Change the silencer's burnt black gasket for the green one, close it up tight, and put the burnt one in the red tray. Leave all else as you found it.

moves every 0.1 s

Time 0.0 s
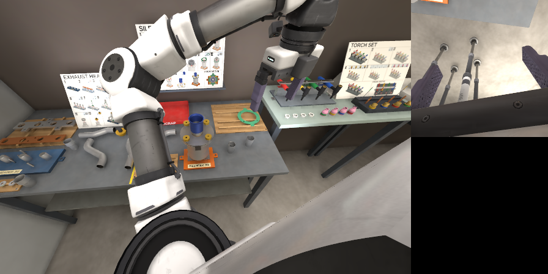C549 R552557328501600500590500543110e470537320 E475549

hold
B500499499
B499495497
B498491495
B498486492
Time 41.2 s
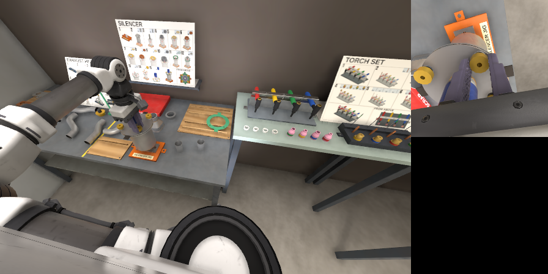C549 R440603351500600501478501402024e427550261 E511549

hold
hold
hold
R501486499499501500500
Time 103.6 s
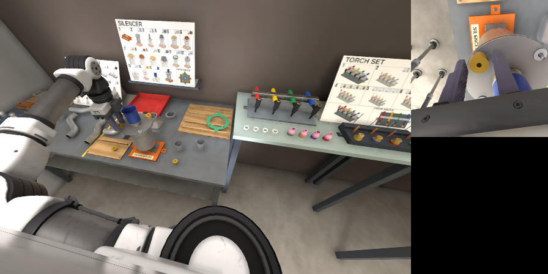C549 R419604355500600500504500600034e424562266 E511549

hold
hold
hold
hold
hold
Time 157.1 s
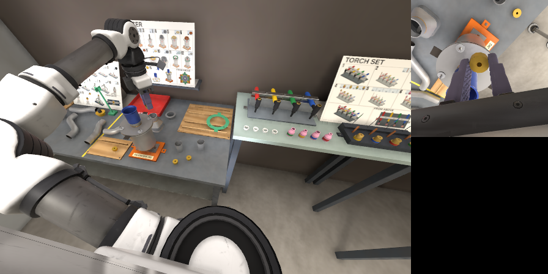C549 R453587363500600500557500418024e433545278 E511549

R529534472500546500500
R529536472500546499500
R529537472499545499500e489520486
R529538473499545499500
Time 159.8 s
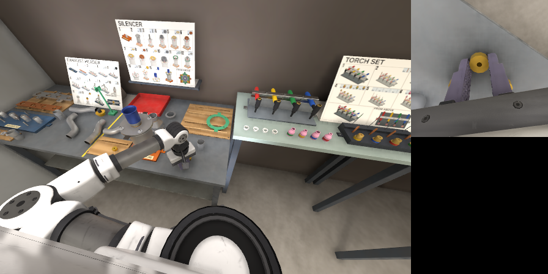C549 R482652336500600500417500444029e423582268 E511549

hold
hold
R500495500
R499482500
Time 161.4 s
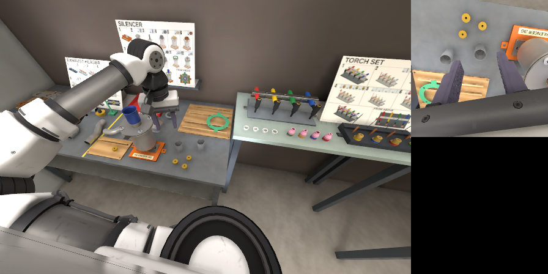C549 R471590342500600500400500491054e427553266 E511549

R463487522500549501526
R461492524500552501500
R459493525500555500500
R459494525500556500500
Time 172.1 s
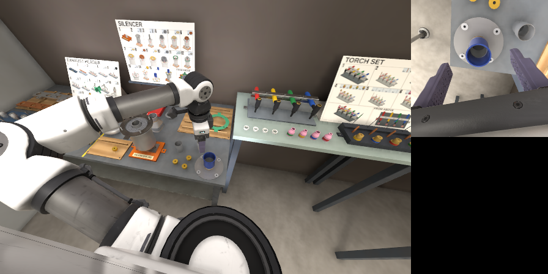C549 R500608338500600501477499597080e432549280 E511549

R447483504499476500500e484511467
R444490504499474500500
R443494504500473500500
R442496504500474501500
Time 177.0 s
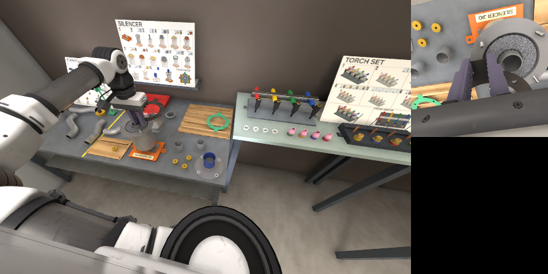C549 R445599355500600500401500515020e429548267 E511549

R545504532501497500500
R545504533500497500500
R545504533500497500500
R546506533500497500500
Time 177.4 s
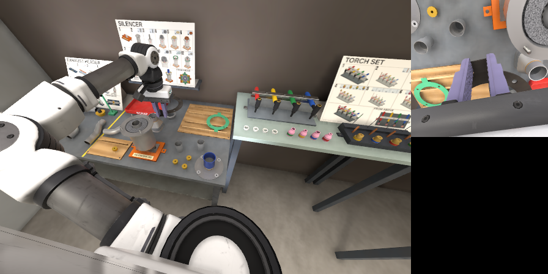C549 R464601369500600499401500510020e435547284 E511549

R544509532501497500500
R541519529501498500500
R536530525501498500500
R526541519
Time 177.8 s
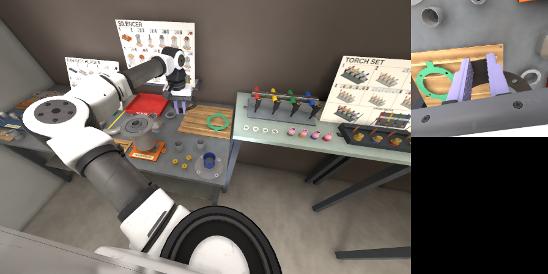C549 R482609381500600500400500506020e443550300 E511549

R517549513
R508554506
R503555501
R500553500
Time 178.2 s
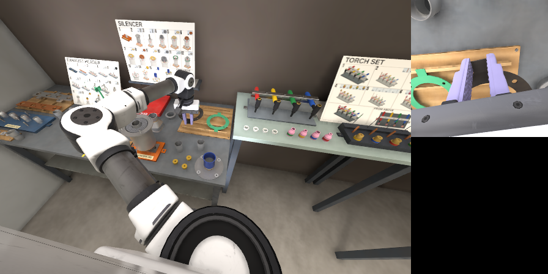C549 R486631385499600500400499506020e444561306 E511549

R500548500
R501536500
R500523499
R500515499
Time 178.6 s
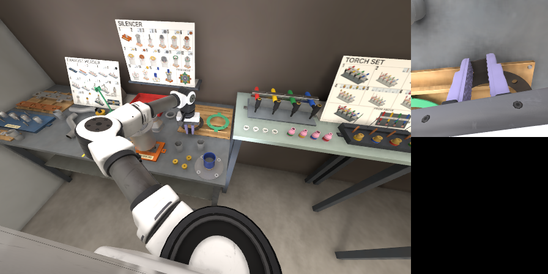C549 R486647385499600500400499506020e444569307 E511549

R500511500
R500506500
hold
hold
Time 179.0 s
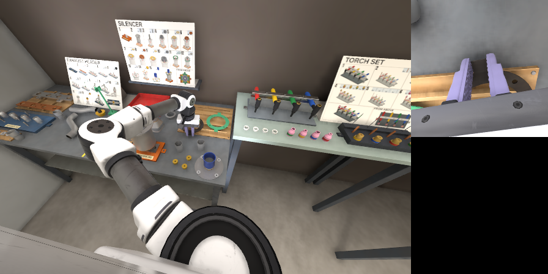C549 R486650385500600500400500506020e444570307 E511549

R500500500
R500500500500500500515
hold
hold
hold
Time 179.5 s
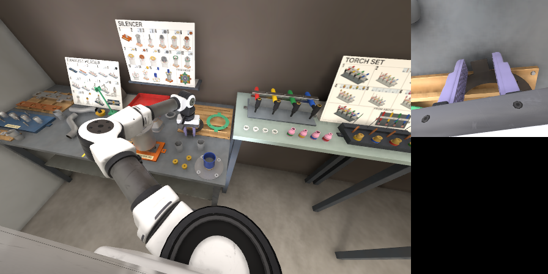C549 R486650385500600500400500506035e444571307 E511549

R500498500
R500487500
R501474501
R503468501
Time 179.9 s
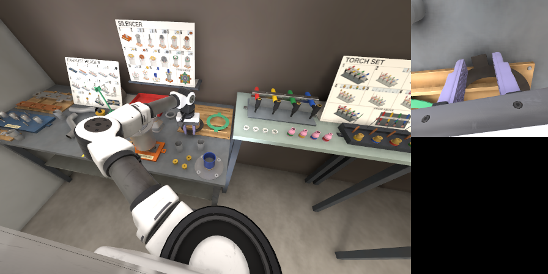C549 R486645385500600500400500506035e444568307 E511549

R507471502500500500504
R520479506500502500500
R533487509499504500500
R544492512499505500500
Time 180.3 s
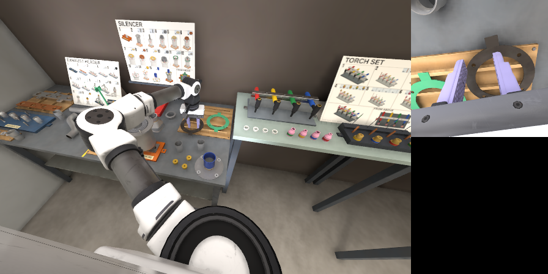C549 R494635387500600500400500509039e448563310 E511549

R550492513500505500500
R552492513500506500500
R550493514500506500500
R541497511501505500500
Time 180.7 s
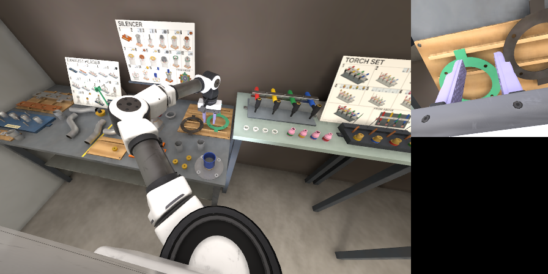C549 R513632392500600499401500516039e462563321 E511549

R530503508501503500500
R516511504
R506517502500501500500
R501513501
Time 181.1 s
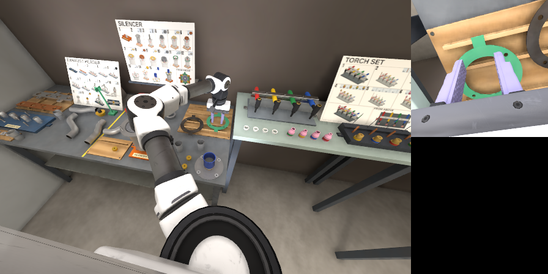C549 R524636395499600500402499520039e467565325 E511549

hold
hold
hold
R499508496500499500496
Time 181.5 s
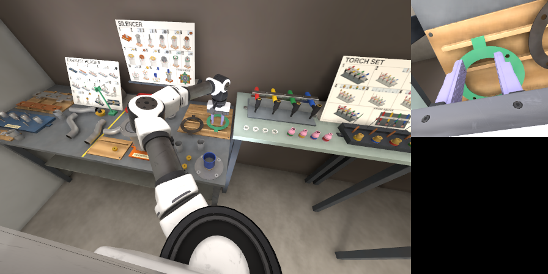C549 R524637395500600500402500520039e468566325 E511549

R498516492500498500500
R497520492
R498518494500499500500
R499515496
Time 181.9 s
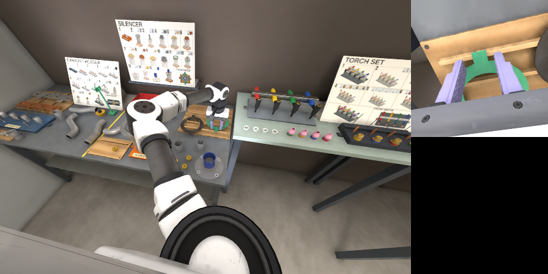C549 R523645392499600500402499518039e465569325 E511549

R500512498
R500511499
R500510500
hold
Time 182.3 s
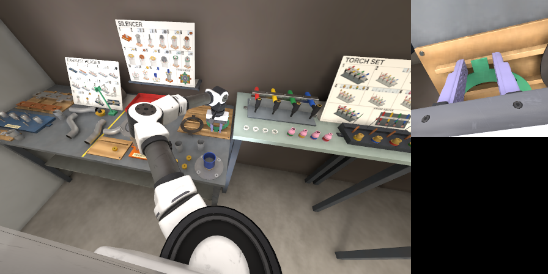C549 R523649392499600500402499518035e465571325 E511549

hold
R500501500500500500464
hold
hold
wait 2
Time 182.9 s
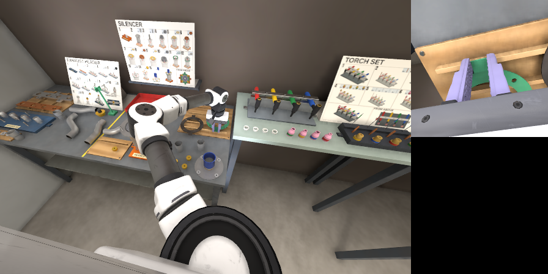C549 R523649392500600500402500518021e465571325 E511549

hold
hold
hold
R500489499
R499478497
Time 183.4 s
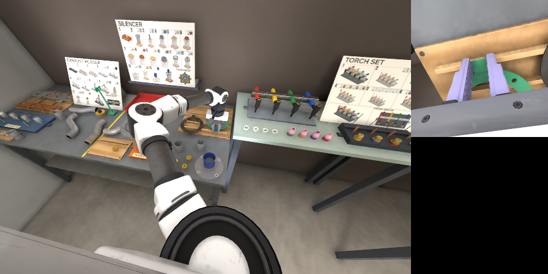C549 R523649392500600500402500518020e465570325 E511549

R495474490
R491477484
R491473483
R491465486
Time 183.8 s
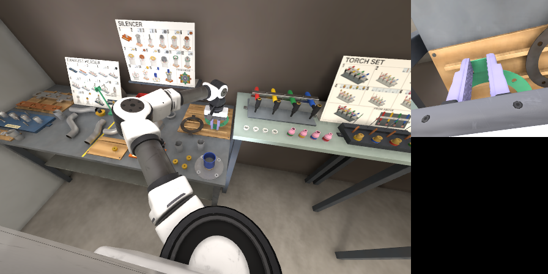C549 R520637386500600500402499518020e460563320 E511549

R487457486
R482454485
R474456482
R467461481
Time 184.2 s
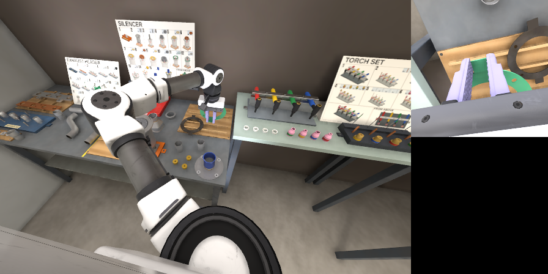C549 R513618379499600500402499518020e453553311 E511549

R460469480
R455477479
R452484479
R450487479e474499462
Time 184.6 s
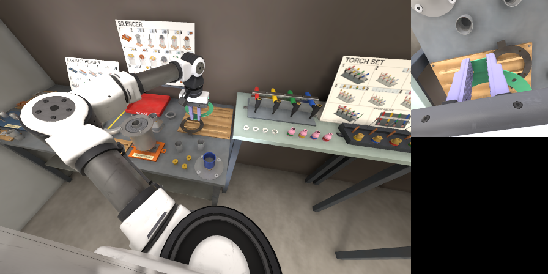C549 R494608371500600500402499518020e442548296 E511549

R450488479
R449489480
R450489480
R450488479
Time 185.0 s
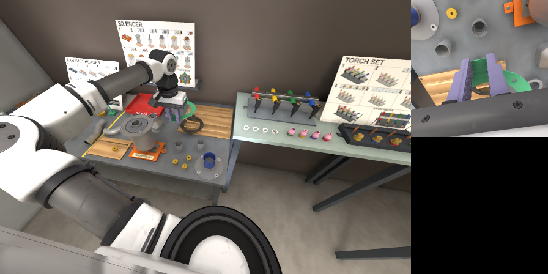C549 R475603363500600500402500518020e433548280 E511549

R450488479
R449488480
R449489479
R450489479
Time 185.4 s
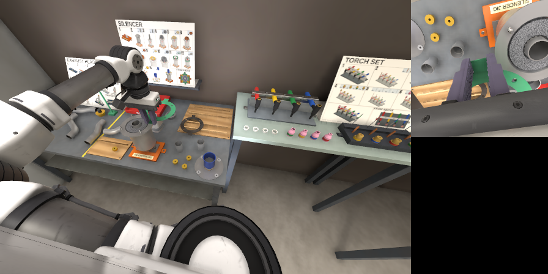C549 R454598354500600500402500518020e428548265 E511549

R451489480
R453491481
R462499484
R473509488
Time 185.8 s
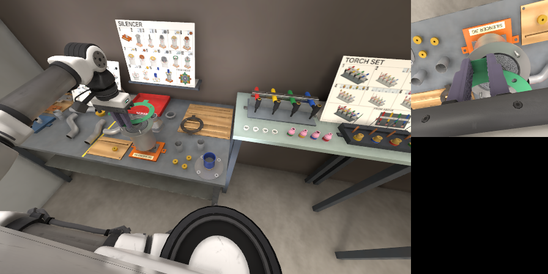C549 R433594346500600500402500518020e426549255 E511549

R485518494500500500500
R493521498
R499515500
hold
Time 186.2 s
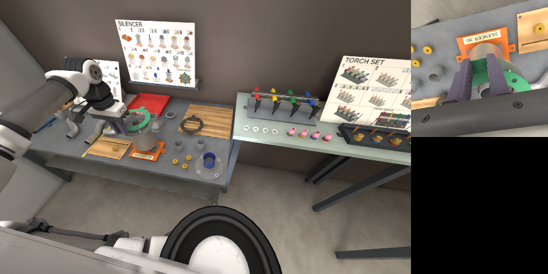C549 R427602343500600500402500518020e425553253 E511549

hold
hold
R500501500
R500502500500501500500
R500505500
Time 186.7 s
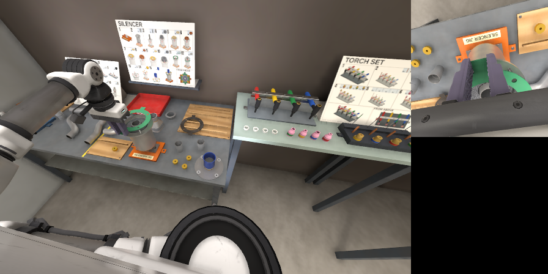C549 R427602343500600500402500519020e425553253 E511549

R500507500
R500508500
R500508500
R500509500
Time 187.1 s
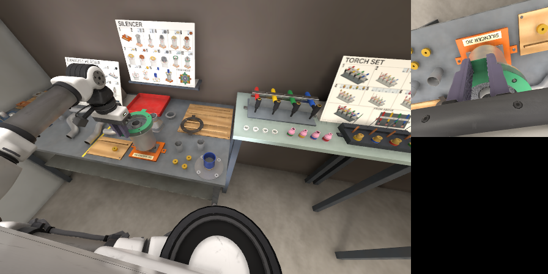C549 R427606343500600500402500519020e424554253 E511549

R500509500
R500508500
R500507500
R500504499
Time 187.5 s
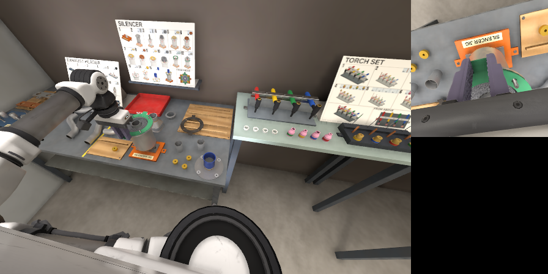C549 R427609343500600500402500519020e424556253 E511549

hold
R500500500
hold
R500500500500500500515
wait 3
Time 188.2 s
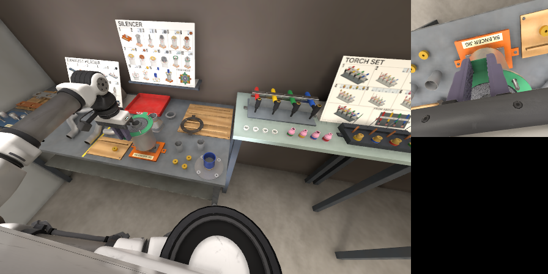C549 R427610343500600500402500519020e424556253 E511549

hold
hold
R500498500
R500487500
